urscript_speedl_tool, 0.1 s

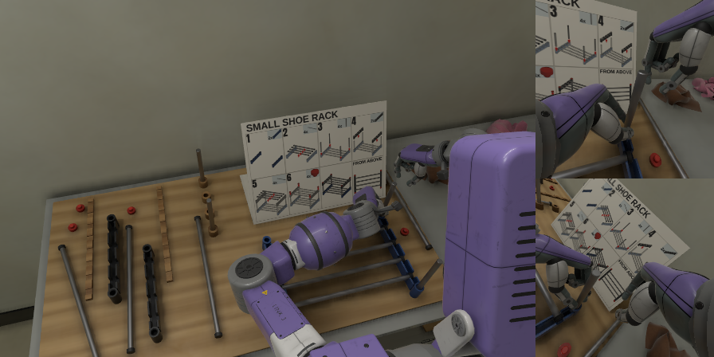R 404 825 685, 0 100 0, -64 0 76, 11, tips 15 29 124, 15 65 126, 7 43 74, -10 40 66. L 351 894 630, 65 75 15, 26 -3 -97, 2, tips 16 -34 124, 16 -57 125, 7 -44 66, -10 -40 59. Base. Camera 982, 2 77 63, 100 -3 0

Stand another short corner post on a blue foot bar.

speedl(in_tool([0.000, 0.000, 0.000, 0.00, 0.00, 0.00]), a=5) # right
rq_move(227) # right
set_thumb([0.000, 0.000, 0.000]) # right
set_index([0.000, 0.000, 0.000]) # right
set_middle([0.000, 0.000, 0.000]) # right
set_ring([0.000, 0.000, 0.000]) # right
speedl(in_tool([-0.013, 0.000, 0.013, 0.00, 0.00, 0.00]), a=5) # left
rq_move(255) # left
set_thumb([0.000, 0.000, 0.000]) # left
set_index([0.000, 0.000, 0.000]) # left
set_middle([0.000, 0.000, 0.000]) # left
set_ring([0.000, 0.000, 0.000]) # left
set_base([0.000, 0.000, 0.00])
